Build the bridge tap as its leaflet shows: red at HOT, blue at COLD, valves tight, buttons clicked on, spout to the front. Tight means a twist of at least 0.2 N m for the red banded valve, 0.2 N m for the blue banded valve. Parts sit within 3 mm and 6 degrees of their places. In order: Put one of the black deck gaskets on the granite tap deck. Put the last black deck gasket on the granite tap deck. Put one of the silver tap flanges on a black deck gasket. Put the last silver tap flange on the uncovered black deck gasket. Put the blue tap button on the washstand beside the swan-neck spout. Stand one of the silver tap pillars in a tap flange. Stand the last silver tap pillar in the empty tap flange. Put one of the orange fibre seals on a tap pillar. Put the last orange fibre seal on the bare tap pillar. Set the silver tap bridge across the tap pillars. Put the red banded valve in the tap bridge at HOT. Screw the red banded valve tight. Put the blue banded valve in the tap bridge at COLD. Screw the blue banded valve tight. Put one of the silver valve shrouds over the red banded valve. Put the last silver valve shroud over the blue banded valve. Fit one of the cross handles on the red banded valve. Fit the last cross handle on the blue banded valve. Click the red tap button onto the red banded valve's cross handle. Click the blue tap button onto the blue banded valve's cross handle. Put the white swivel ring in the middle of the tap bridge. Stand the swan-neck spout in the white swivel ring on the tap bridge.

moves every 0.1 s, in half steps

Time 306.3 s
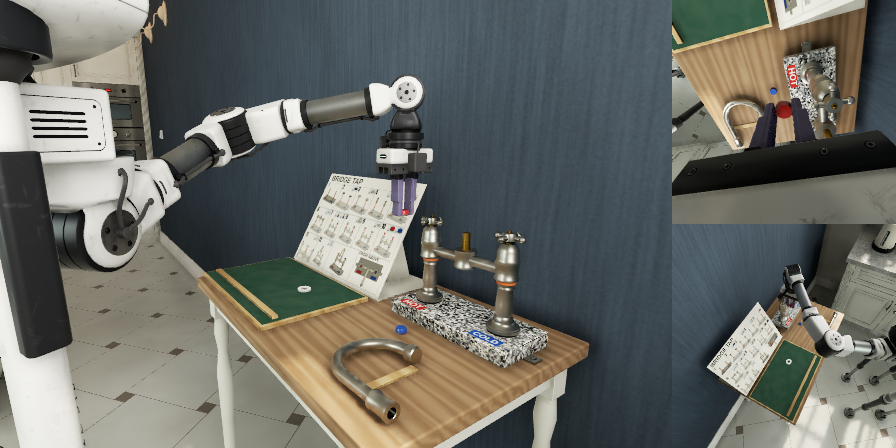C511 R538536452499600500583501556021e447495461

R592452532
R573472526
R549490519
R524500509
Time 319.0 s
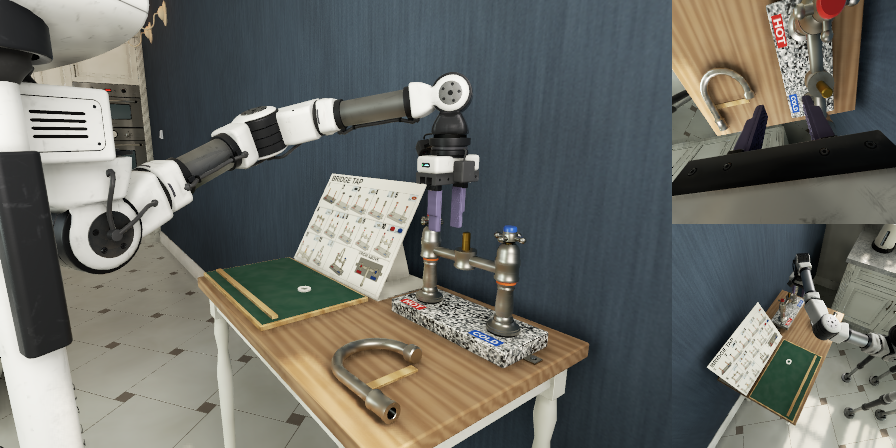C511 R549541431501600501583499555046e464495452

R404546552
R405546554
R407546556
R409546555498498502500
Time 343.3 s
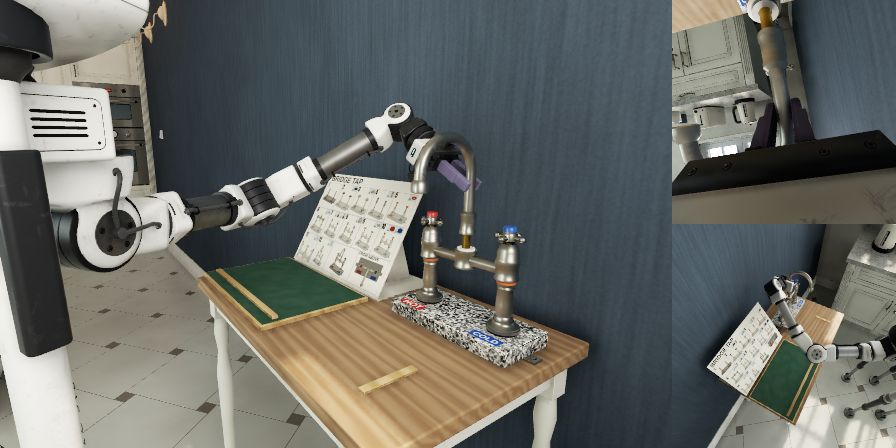C511 R565522436549553431581501558019e456532464

R500536500
R498530500500500500521
R498516500500500500500
hold
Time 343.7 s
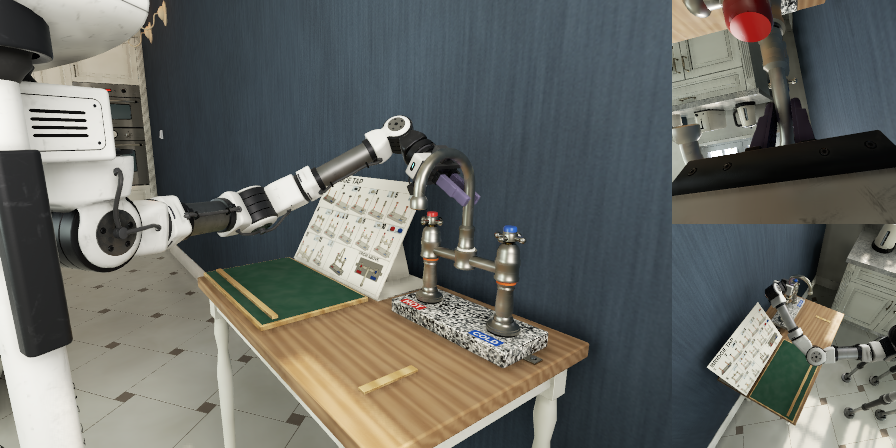C511 R565528436549553431581501558019e455536464

hold
hold
R500502500
hold
hold
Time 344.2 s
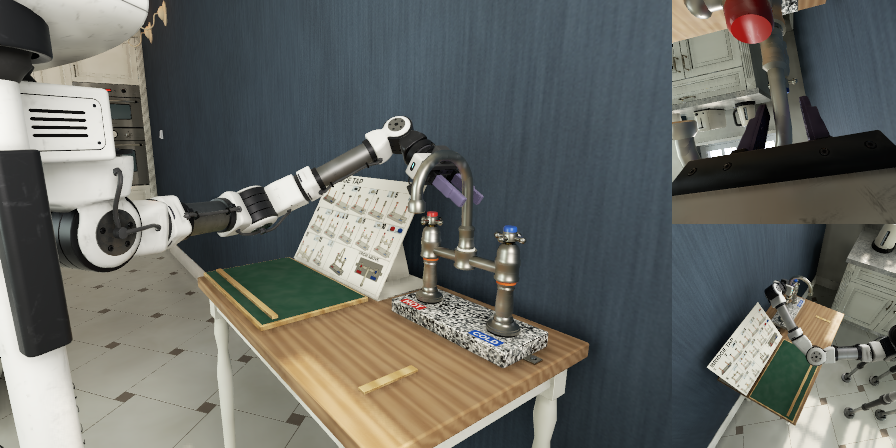C511 R565528436549553431581501558040e455536464

hold
R490490512
R479478527500500500530
R466462546
R459452557
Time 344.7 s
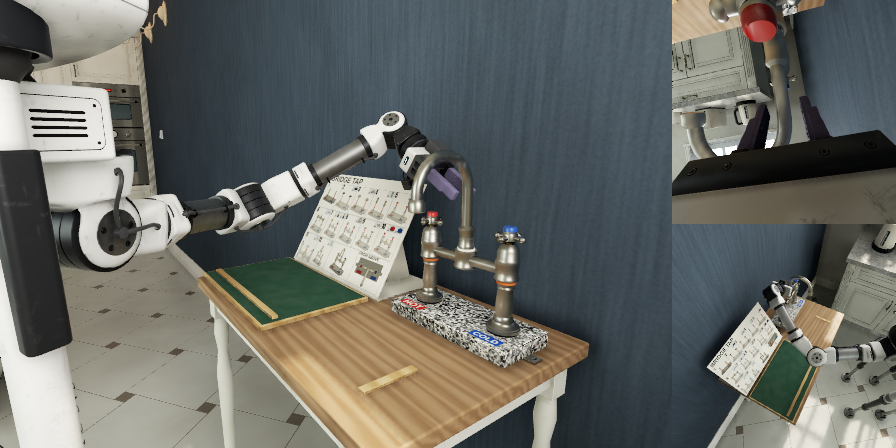C511 R561524441549553431581501558043e453534466

R454444564
R455442560
R463452550
R473466536
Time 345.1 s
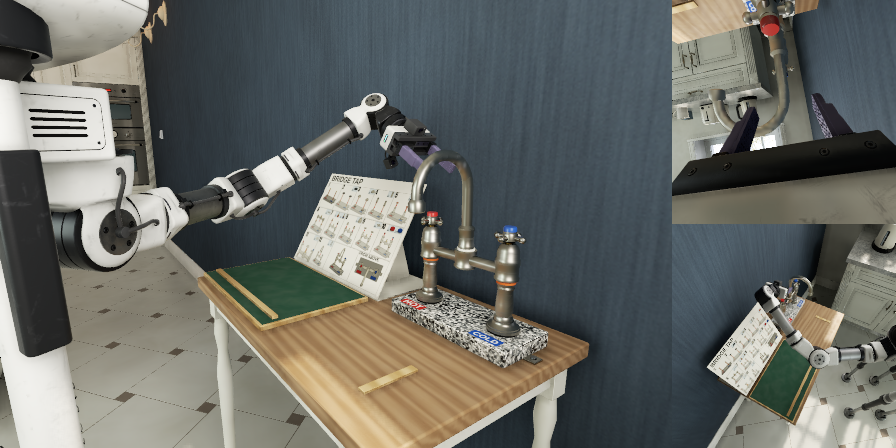C511 R553514453549553431581501558070e449526467

R486482519
hold
hold
hold
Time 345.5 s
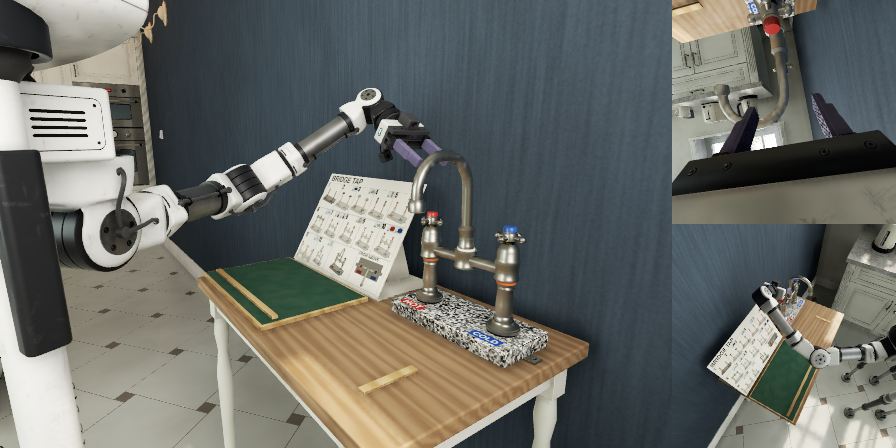C511 R551511456549553431581501558070e449525467

hold
R500500500
hold
hold
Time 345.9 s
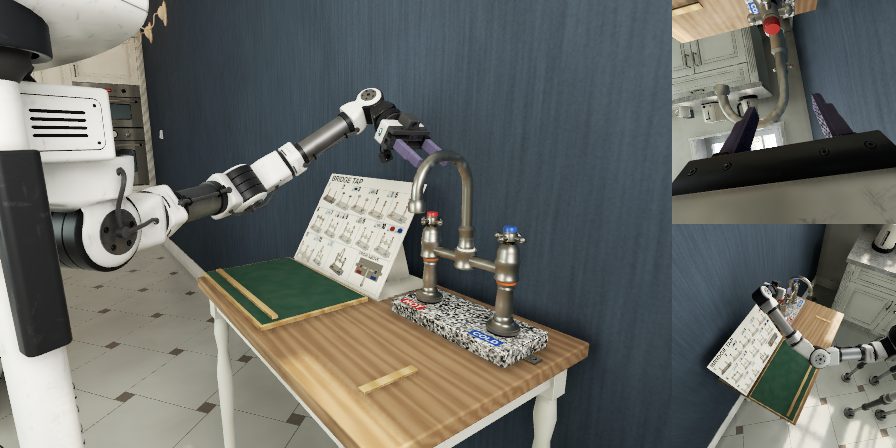C511 R551511456549553431581501558070e449525467

hold
hold
hold
hold
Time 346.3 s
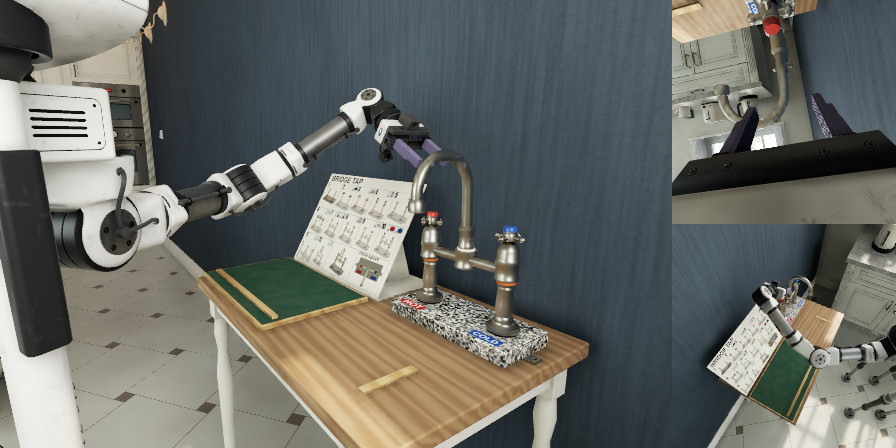C511 R551511456549553431581501558070e449525467

done
